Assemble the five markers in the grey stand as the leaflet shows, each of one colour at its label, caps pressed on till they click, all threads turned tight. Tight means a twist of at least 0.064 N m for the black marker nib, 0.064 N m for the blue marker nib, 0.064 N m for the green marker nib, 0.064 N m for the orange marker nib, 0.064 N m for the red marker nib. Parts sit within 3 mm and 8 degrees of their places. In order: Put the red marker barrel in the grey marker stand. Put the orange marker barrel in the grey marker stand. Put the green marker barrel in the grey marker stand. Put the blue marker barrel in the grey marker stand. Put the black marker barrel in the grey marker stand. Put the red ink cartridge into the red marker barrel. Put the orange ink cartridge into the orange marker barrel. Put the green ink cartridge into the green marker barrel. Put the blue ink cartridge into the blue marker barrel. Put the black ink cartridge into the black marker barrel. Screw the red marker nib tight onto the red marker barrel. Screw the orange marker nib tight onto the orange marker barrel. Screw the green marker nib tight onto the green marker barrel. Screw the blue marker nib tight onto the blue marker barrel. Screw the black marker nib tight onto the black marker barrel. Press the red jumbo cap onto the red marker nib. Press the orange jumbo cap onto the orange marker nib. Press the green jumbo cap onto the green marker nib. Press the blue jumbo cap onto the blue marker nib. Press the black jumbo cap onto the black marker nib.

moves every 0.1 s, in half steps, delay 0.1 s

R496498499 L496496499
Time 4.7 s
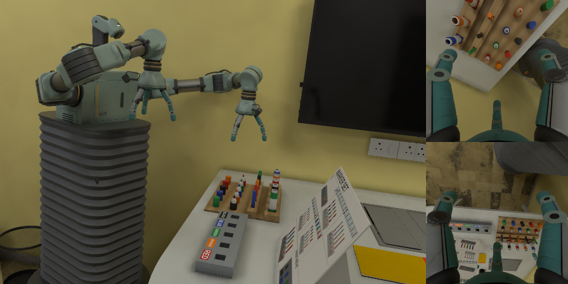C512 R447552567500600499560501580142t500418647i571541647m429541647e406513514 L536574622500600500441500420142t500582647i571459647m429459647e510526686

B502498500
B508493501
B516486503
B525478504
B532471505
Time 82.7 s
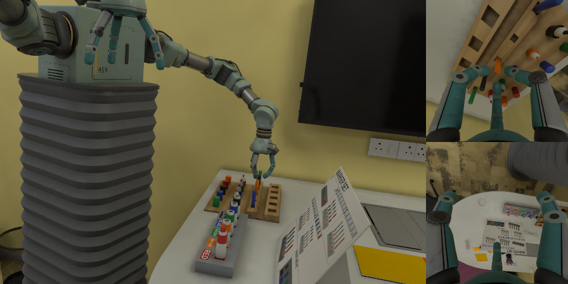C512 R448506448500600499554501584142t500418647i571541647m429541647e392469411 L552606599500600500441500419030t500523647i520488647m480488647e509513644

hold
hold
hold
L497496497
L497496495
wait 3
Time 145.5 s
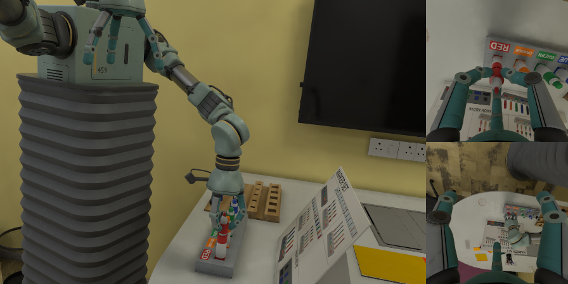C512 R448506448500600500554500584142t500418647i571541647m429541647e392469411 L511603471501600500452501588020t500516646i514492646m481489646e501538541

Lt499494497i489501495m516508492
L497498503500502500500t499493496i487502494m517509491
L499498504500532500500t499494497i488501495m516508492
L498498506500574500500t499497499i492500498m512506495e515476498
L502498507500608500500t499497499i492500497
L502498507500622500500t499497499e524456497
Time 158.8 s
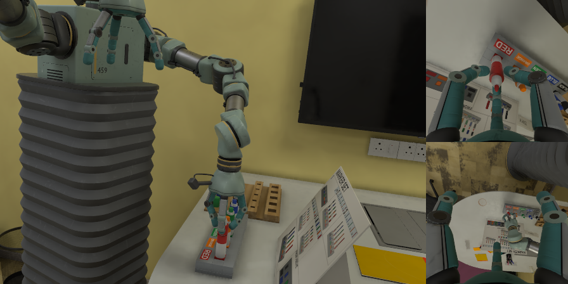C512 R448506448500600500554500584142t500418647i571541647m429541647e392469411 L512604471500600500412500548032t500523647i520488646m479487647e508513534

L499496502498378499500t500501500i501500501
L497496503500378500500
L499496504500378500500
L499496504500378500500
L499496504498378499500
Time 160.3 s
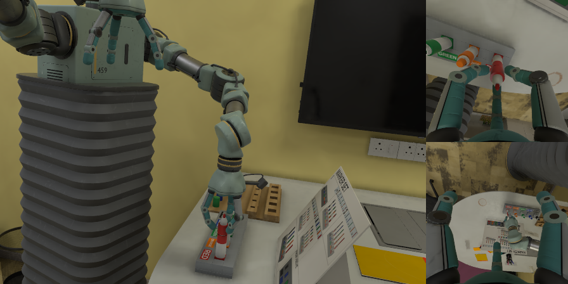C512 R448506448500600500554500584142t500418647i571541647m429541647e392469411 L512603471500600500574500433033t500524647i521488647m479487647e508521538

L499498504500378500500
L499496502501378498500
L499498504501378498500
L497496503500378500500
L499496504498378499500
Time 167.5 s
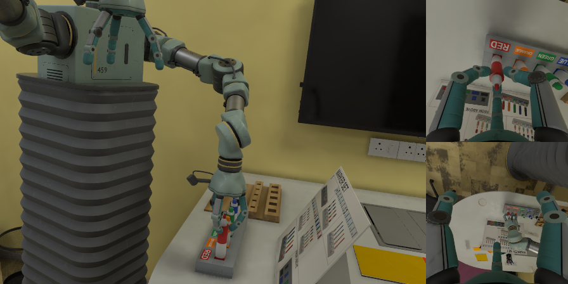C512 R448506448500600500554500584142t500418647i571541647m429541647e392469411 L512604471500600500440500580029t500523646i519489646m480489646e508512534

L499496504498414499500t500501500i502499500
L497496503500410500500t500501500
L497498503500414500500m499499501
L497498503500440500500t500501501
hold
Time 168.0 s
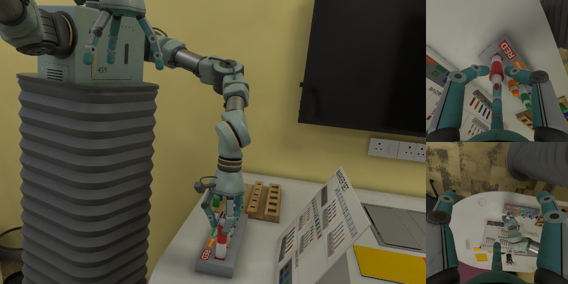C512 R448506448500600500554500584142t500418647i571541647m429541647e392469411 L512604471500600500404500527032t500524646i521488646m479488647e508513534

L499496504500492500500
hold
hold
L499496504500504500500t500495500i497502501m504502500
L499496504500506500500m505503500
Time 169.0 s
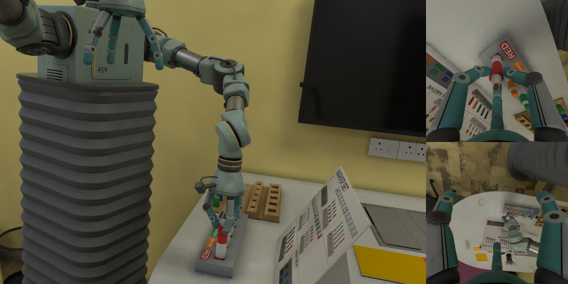C512 R448506448500600500554500584142t500418647i571541647m429541647e392469411 L512604471500600500410500543023t500519647i517489648m483492648e508512534

L497500503500582500500t500491496i489508494m511503494
L499498504500588500500
L497498503500584500500t500491496i490511494m513501495
L499498504500558500500t500490496i490513493m515502494
Lt500489495i490515492m517501493
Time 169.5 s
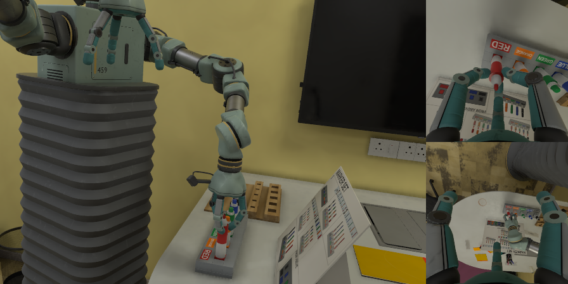C512 R448506448500600500554500584142t500418647i571541647m429541647e392469411 L512604471500600500451500587021t500518646i513486646m482495646e508512533

L499496504500488500500i492517493m518500493
Li493518493m519499493
hold
hold
hold
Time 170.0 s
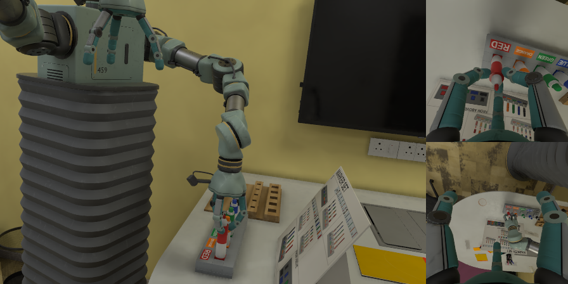C512 R448506448500600500554500584142t500418647i571541647m429541647e392469411 L512604471500600500446500584021t500518647i514487646m484493646e508512533

Lt500493497i495511496m510502496
Lt500499500i499502500m501502500
Lt500501500i501499500m498501500
Lt500502500i502499500m497500500
Lt500503499i504499499m497499499
Lt500506500i506498500m495497500
Lt500511500i511497500m491493500
Lm493493500
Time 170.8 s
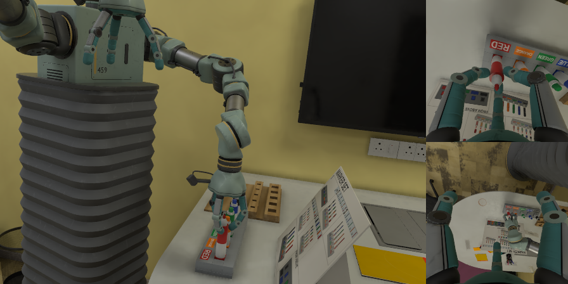C512 R448506448500600500554500584142t500418647i571541647m429541647e392469411 L512604471500600500447500585031t500524647i519485646m478491647e508512533

Li507499500
Li503500500m498497500
hold
Lm500499500
L499488504
L499466504
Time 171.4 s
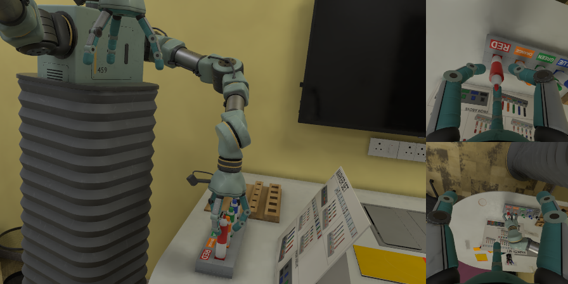C512 R448506448500600500554500584142t500418647i571541647m429541647e392469411 L512604471500600500447500585047t500532647i527484647m473485647e508511534

L500438508500492500500
L501412517500472500500
L503408538500446500500
L509426576500422500500
L516460609500406500500
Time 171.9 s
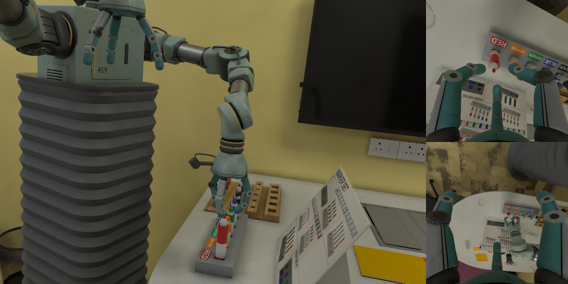C512 R448506448500600500554500584142t500418647i571541647m429541647e392469411 L512589475500600500430500571047t500532647i527484647m473484647e515498541

L519490626500398500500
L521510629499396502500
L519518626499396502500
L519522626500396500500
L519522628500398500500
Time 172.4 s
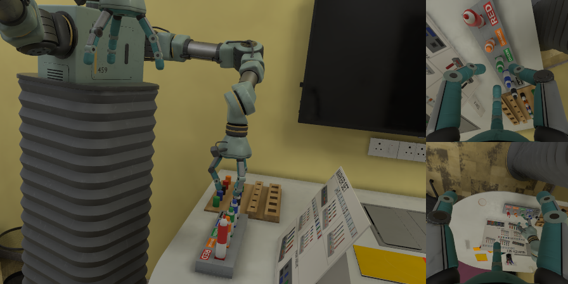C512 R448506448500600500554500584142t500418647i571541647m429541647e392469411 L517588503500600499400500499047t500532647i527484647m473484647e527497568

L519522628502398501500
L519522628500396500500
L519522626500396500500
L519522626500396500500
L519522626499398502500
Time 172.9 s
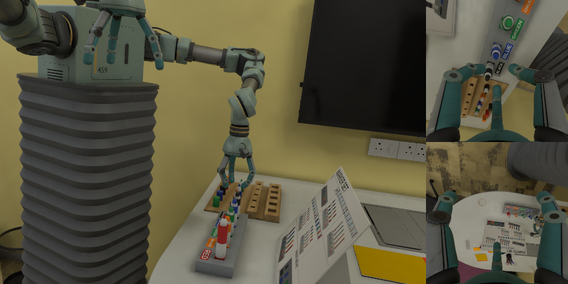C512 R448506448500600500554500584142t500418647i571541647m429541647e392469411 L522594532500600499433500426047t500532647i527484647m473484647e529503597

L519522626499398502500
L519522626500398500500
L519522626502396501500
L519522626502396501500
L518526624500398500500
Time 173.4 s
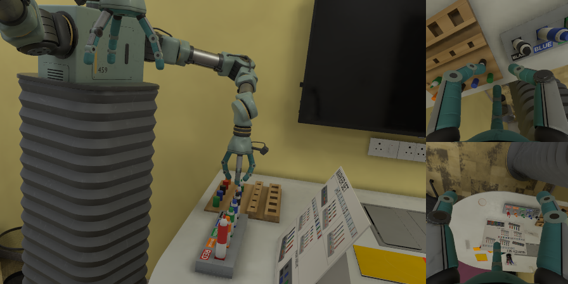C512 R448506448500600500554501584142t500418647i571541647m429541647e392469411 L527599561500600500509500400047t500532647i527484647m473484647e521508626

L518534618500398500500
L515546604500398500500
L512552581500402500500
L506552550500416500500
L503542526500438500500
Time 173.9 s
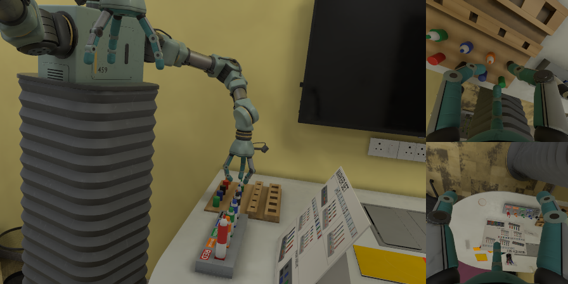C512 R448506448500600499554501584142t500418647i571541647m429541647e392469411 L531609585500600499578500438047t500532647i527484647m473484647e512512641

L500524508500466500500
hold
hold
hold
hold
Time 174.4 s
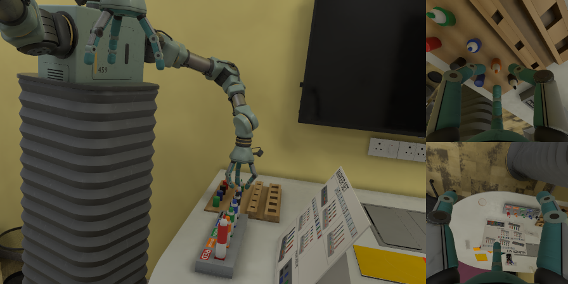C512 R448506448500600499554501584142t500418647i571541647m429541647e392469411 L532614587500600499589500455047t500532647i527484647m473484647e511514641

hold
L497498497
hold
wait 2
L494514500t500497500i498502500m502501500
L491532502t500494500i496503500m504502500
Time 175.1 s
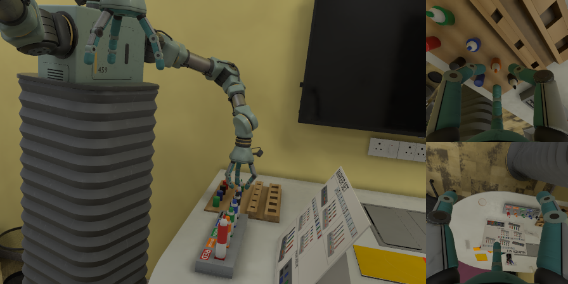C512 R448506448500600499554501584142t500418647i571541647m429541647e392469411 L532614586500600499589500455047t500532647i527484647m473484647e511515641

L491550502
L496556501t500494500i496503500m504502500
L498548499t500494500i496503500m504502500
L498534499t500495500i496503500m504502500
L498516499t500495500i496502500m504502500
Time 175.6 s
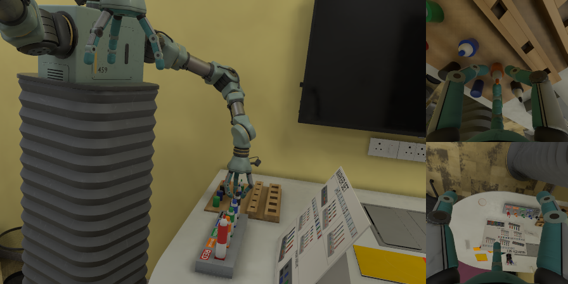C512 R448506448500600499554501584142t500418647i571541647m429541647e392469411 L531625586500600499589500455033t500523647i521488647m478487647e512521637

Lt500495500i495502500m504502500
Lt500495500i495502500m504503500
Lt500494500i495503500m504503500
Lt500498499i498502499m501501499
L498494499t500495497i493505496m507504497
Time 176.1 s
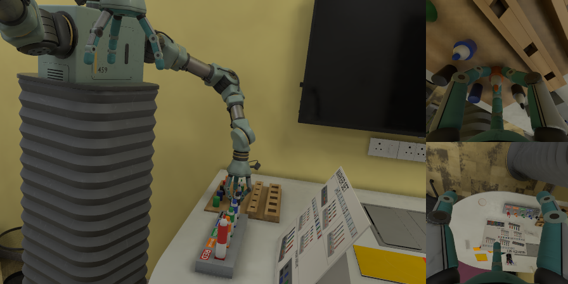C512 R448506448500600499554501584142t500418647i571541647m429541647e392469411 L531627586500600499589500455023t500517648i517489648m482489647e512522637

L498476501t500491495i488508493m512507494e506484500
L498448501501496498500t500488494i486509492m514508493
L500416500501484498500t500489495
L498396493500468500500i486508493
L494390471499450502500m512506494
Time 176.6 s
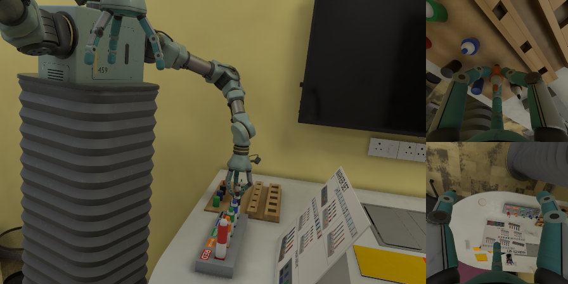C512 R448506448500600500554501584142t500418647i571541647m429541647e392469411 L531617586501600499592499461021t500516646i517490646m483491646e511515641

L487398444501436502500
L483422414502428501500
L481446392502426501500
L479466377500426500500
L479476373500426500500e544528398
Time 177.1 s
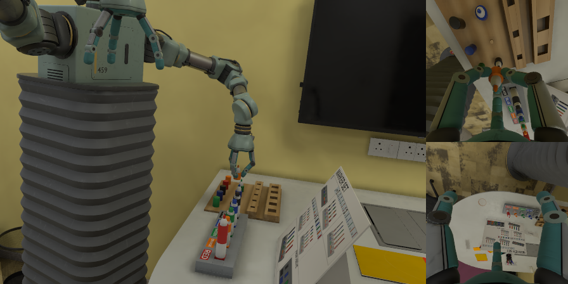C512 R448506448500600499554501584142t500418647i571541647m429541647e392469411 L528598570500600500599500512021t500516646i516490646m483491646e517514632

L478480375500426500500
L478482377500426500500m513505494
L478482377498426499500
L476484376498428499500
L478484375498428499500
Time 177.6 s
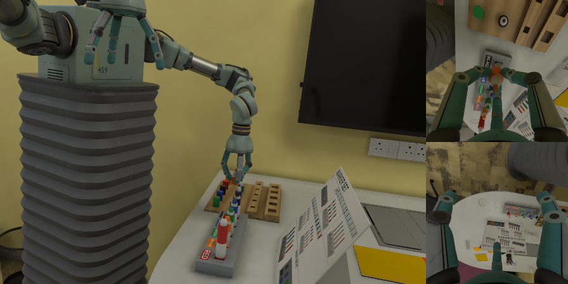C512 R448506448500600499554501584142t500418647i571541647m429541647e392469411 L523594540500600500576500565020t500516646i517490647m483491646e524521607

L478482375500426500500
L478482375500426500500
L478482377498426499500
L478484377498426499500
L479488379498426499500
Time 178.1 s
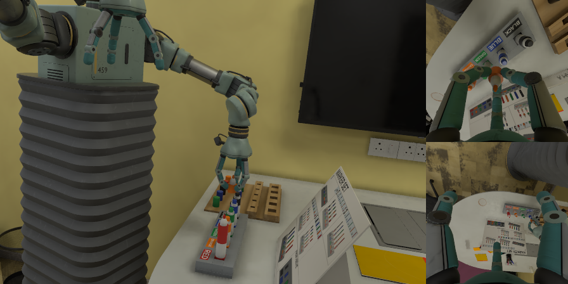C512 R448506448500600500554501584142t500418647i571541647m429541647e392469411 L519591511500600500527500596020t500516646i517490647m483491646e522528579

L480502388498426499500
L482516403500428500500
L489530432500438500500
L493536460498450499500
L498526487498470499500
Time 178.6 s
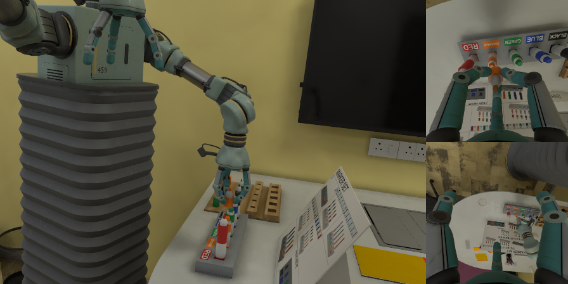C512 R448506448500600500554500584142t500418647i571541647m429541647e392469411 L515594488500600501473499596020t500516646i517490647m483491646e514534558

L498512499i487509493m513504494
hold
hold
hold
hold
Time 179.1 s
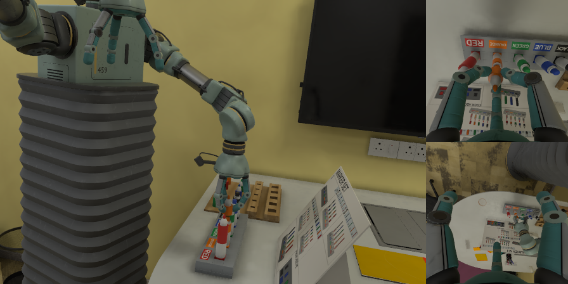C512 R448506448500600500554501584142t500418647i571541647m429541647e392469411 L515597487500600500464500593021t500516646i517491647m484490646e513535558

hold
L501496504t500491496i485508492m512506494
L500496506
hold
L499498504
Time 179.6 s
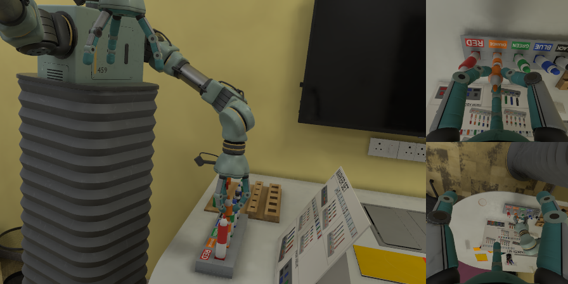C512 R448506448500600500554500584142t500418647i571541647m429541647e392469411 L515597487500600500464500593021t500516646i517490647m484490646e513535558

hold
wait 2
L501500504
L502502507498500501500
L502506507
L502508507
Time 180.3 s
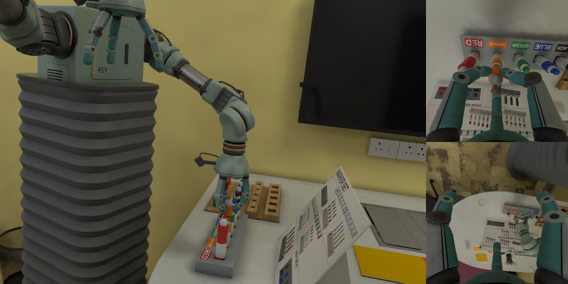C512 R448506448500600500554500584142t500418647i571541647m429541647e392469411 L515598488499600499464500593020t500516646i517490647m484490646e513536559

L501510504499500502500
L501512502
L499512502
L499510502
L497510503
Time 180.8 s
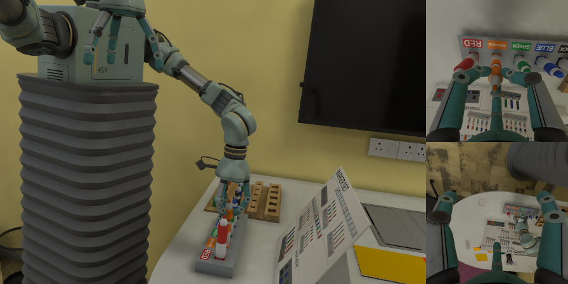C512 R448506448500600500554500584142t500418647i571541647m429541647e392469411 L515601488498600499464500593020t500516646i517490647m484490646e512538559

L497510503
L499508504t501491496i484507492m511506495
hold
L499500502
hold
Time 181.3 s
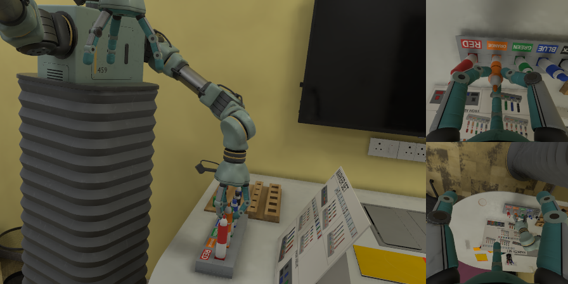C512 R448506448500600500554500584142t500418647i571541647m429541647e392469411 L515603488498600499464500593021t500516646i517490647m484490646e512539559

hold
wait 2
L499498502500544500500
L501498502500588500500
L503500503501618498500
L501500502500624500500
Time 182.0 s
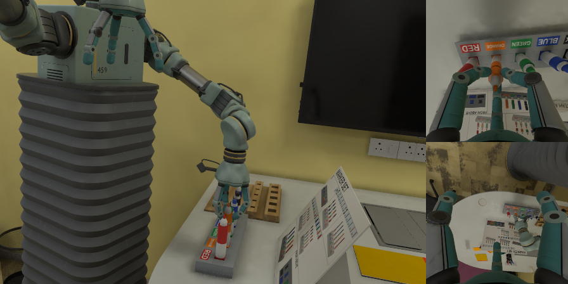C512 R448506448500600500554500584142t500418647i571541647m429541647e392469411 L515603488498600500497500600020t500516646i516489646m483491646e513535558

L501500502500624500500t501491496i485509492m513504494
L502500501500624500500
L502498501500624500500
L500498500500624500500
L498500499500624500500
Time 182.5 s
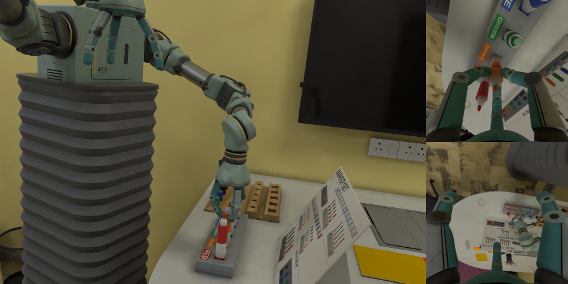C512 R448506448500600500554500584142t500418647i571541647m429541647e392469411 L516603488499600501582500558020t500516646i517490646m484490646e516528556

L498500499500626500500
L498498501500626500500
L498498501500626500500
L498498501500624500500
L498500501500624500500
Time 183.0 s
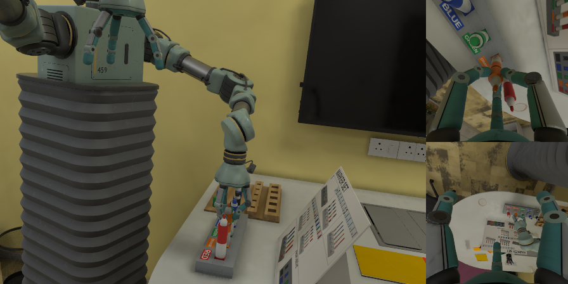C512 R448506448500600500554500584142t500418647i571541647m429541647e392469411 L516603487500600502593500463020t500516646i517490646m484490646e517521553

L498498501500624500500
L495498503500624500500
L495498503500624500500
L495500503500626500500
L497500503500626500500
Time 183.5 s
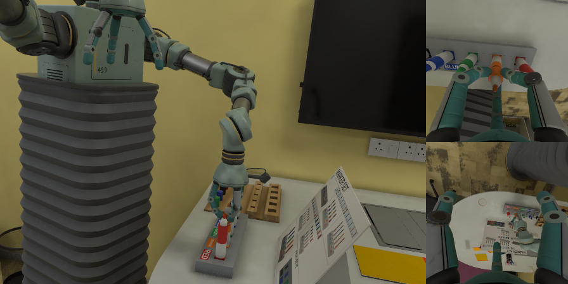C512 R448506448500600500554500584142t500418647i571541647m429541647e392469411 L515603487502600501520501402020t500516646i517490646m484490646e518515551

L496500505500626500500
L496498505500624500500
L496498505500624500500t501491496i485509492m512504495
L498498506500624500500
L498500506500624500500
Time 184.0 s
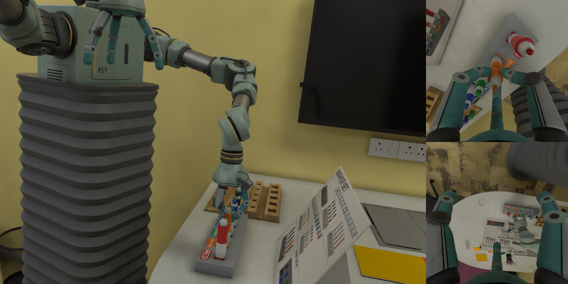C512 R448506448500600500554500584142t500418647i571541647m429541647e392469411 L515603487502600499429501430020t500516646i517490646m484490646e519510550

L498500506500624500500
L500498506500624500500
L500498506500626500500
L500500506500626500500
L500500506500626500500
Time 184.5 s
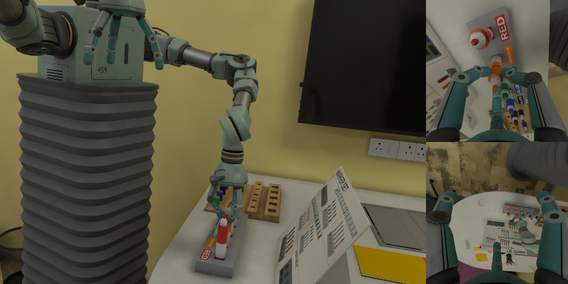C512 R448506448500600500554500584142t500418647i571541647m429541647e392469411 L515603488500600498402501522020t500516646i517490646m484490646e519507549

L501498504500624500500
L501498504500624500500
L501500504500618500500
L501498504500582500500
L501498502
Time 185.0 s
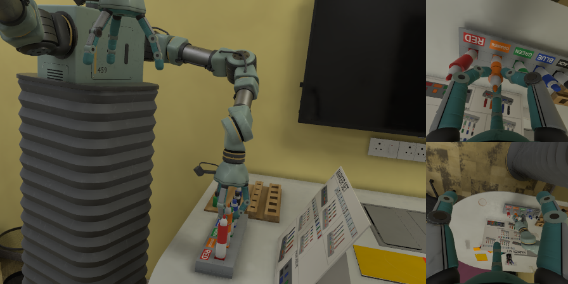C512 R448506448500600500554500584142t500418647i571541647m429541647e392469411 L515603488499600499462501592020t500516646i517490646m484490646e518504547

hold
hold
Lt501492496i485509491m512503495
Lt501494497i488507494m509502496
L499498504500498500500t500498499i496502498m503501499
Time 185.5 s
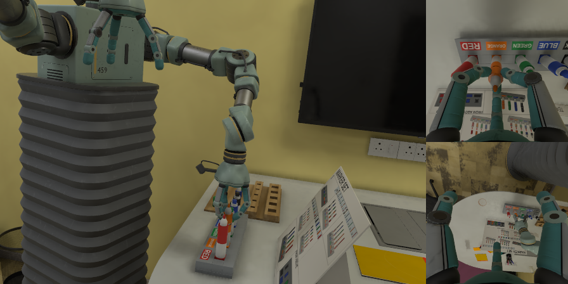C512 R448506448500600500554500584142t500418647i571541647m429541647e392469411 L515603488498600499470501596021t500516646i517490646m484490646e518504547

L499498504500494500500t500501500i501500500m499500500
L499498504500492500500t500502500i502499500m498499500
L499498504500486500500t500503500i502499500m497499500
L499498502500456500500t500504500i503498500m496498500
L499498502501422498500
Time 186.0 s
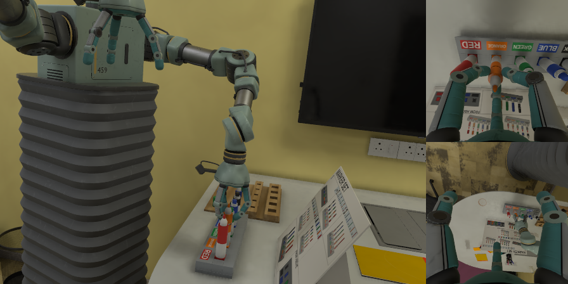C512 R448506448500600500554500584142t500418647i571541647m429541647e392469411 L515603488498600499459500591027t500520646i520489647m481489646e518505547

L498498501501394498500m499500500
L498496501501382498500t500503500i500499500
L498496501500376500500i499500500
L499496502500376500500m500500501
L499498502500376500500i500501500e498524506
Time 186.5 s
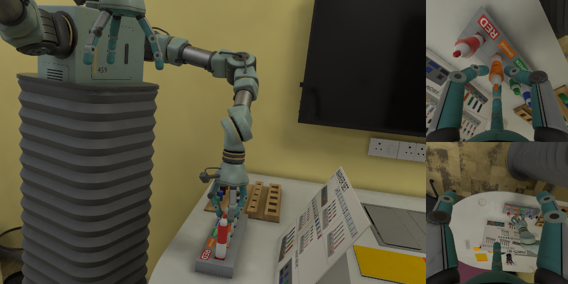C512 R448506448500600500554500584142t500418647i571541647m429541647e392469411 L515603488500600499403500524032t500524646i521487647m479488646e518507548

L499496502500376500500t500501500
L499498502500374500500
L499498504500376500500
L499498504500376500500
L497496503500376500500
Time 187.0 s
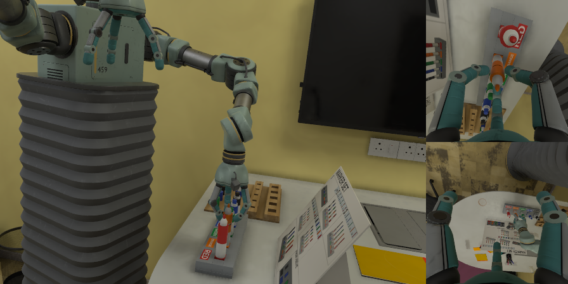C512 R448506448500600500554500584142t500418647i571541647m429541647e392469411 L516603487500600500427500432033t500525646i521488647m479488647e518511550

L497498503500374500500
L499496502498376499500
L499498504498376499500
L499498504498376499500
L497498503500374500500
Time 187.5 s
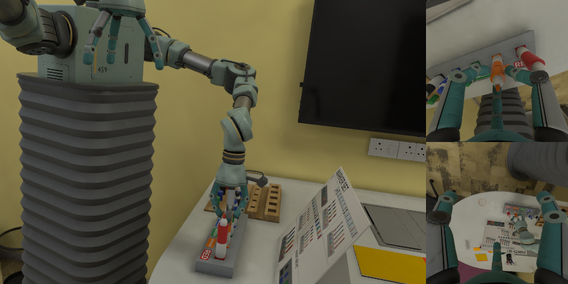C512 R448506448500600500554500584142t500418647i571541647m429541647e392469411 L515603488500600500517500401033t500525646i521488647m479488647e519515552

L499496502500374500500
L499498502500376500500
L499496502500376500500
L499498504500376500500
L499496504498376499500
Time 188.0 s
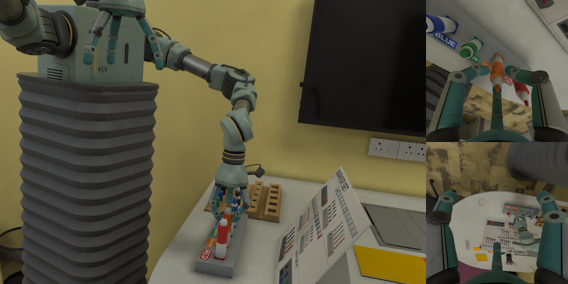C512 R448506448500600500554500584142t500418647i571541647m429541647e392469411 L515603487500600500592500461033t500525646i521488647m479488647e518520554

L499498504498376499500
L497498503498376499500
L498498501500376500500
L499498502500376500500
L499498502500374500500
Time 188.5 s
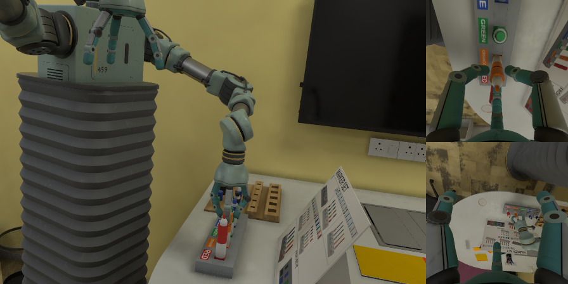C512 R448506448500600500554500584142t500418647i571541647m429541647e392469411 L515603487500600500583500555033t500525646i521488647m479488647e516526556

L499498504500374500500
L499498504500376500500
L499496504498376499500
L499496502498376499500
L499498504498382499500
